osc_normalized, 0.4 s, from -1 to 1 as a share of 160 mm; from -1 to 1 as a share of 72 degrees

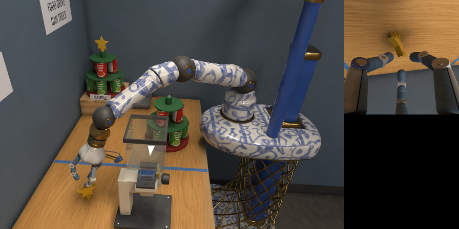R 664 388 97, 31 18 -93, 42 85 31, 36, tips 0 -26 147, 22 13 147, -23 13 146. Base. Camera 377 1056 797, -1 -85 -53, -100 -2 5

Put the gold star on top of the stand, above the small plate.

[0.004, -0.018, -0.193, 0.005, -0.002, -0.007, 0.49, 0.000, 0.000, 0.000, 0.000, 0.000, 0.000, 0.000, 0.000, 0.000, 0.000, 0.000, 0.000]
